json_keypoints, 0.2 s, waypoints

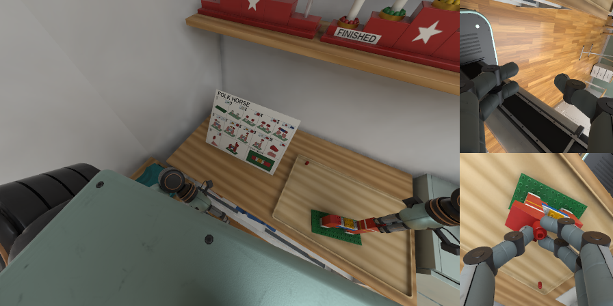R 372 -393 202, -2 1 -100, -60 80 2, 4, tips 0 -10 145, 12 12 147, -12 9 146. L 192 93 131, -10 -72 -68, -3 -68 73, 39, tips 0 29 146, 12 -28 147, -12 -28 147. Base. Camera 115 26 728, 50 21 -84, 39 -92 0
{"right": {"points": [375.1, -394.4, 321.8, 379.6, -402.6, 201.6, 365.3, -383.4, 202.2], "thumb": [0.0, -10.4, 145.2], "index": [11.5, 12.3, 147.1], "middle": [-11.5, 8.9, 146.3]}, "left": {"points": [203.7, 180.3, 212.8, 191.2, 73.0, 152.6, 193.1, 113.6, 109.2], "thumb": [0.0, 29.0, 145.6], "index": [11.5, -27.6, 146.6], "middle": [-11.5, -27.6, 146.6]}, "base": [0.0, 0.0, 0.000]}

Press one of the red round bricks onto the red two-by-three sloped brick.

{"right": {"points": [374.5, -394.4, 315.5, 377.9, -401.0, 195.3, 365.9, -385.0, 195.8], "thumb": [0.0, -1.0, 141.9], "index": [11.5, 2.8, 143.3], "middle": [-11.5, 3.8, 144.4]}, "left": {"points": [204.0, 180.0, 212.7, 191.5, 72.8, 152.5, 193.4, 113.3, 109.2], "thumb": [0.0, 28.9, 145.9], "index": [11.5, -28.0, 145.8], "middle": [-11.5, -28.0, 145.8]}, "base": [-0.2, -0.1, 0.001]}
